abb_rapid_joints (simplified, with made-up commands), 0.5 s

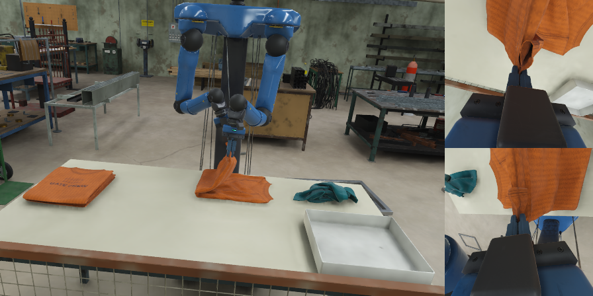R joints -42 -18 135 11 -94 45, 280 25 219, 16 40 -90, 3 -92 -40, 6. L joints -25 11 109 -2 -106 -151, 488 32 219, 21 -7 -98, -8 99 -9, 7. Torso joints 801. Base. Camera 1822 65 736, -94 -5 -35, -7 100 6
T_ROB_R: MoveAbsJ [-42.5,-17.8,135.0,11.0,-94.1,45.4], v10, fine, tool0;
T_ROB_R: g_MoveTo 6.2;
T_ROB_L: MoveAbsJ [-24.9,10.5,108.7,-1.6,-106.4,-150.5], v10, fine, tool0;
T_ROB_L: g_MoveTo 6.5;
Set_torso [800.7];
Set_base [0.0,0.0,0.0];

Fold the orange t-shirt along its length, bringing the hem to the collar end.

T_ROB_R: MoveAbsJ [-37.2,-20.7,137.1,13.0,-94.2,40.6], v50, fine, tool0;
T_ROB_R: g_MoveTo 3.9;
T_ROB_L: MoveAbsJ [-28.1,12.1,106.6,-2.2,-105.9,-147.6], v30, fine, tool0;
T_ROB_L: g_MoveTo 4.6;
Set_base [0.0,23.9,0.0];
